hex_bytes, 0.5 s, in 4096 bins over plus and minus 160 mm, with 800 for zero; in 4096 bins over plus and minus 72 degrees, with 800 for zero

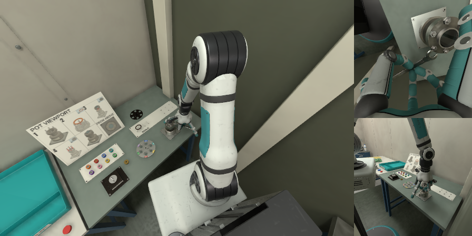R 37 758 506, -3 100 5, 41 -3 91, 8, tips 0 -13 131, 111 -36 130, 7 10 133, -7 9 132, -112 -37 129. Camera 885, 0 80 60, 100 0 0

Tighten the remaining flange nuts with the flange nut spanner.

8B85257F57CD7DFBE3FFF800800800800800800800800800800800800800800800
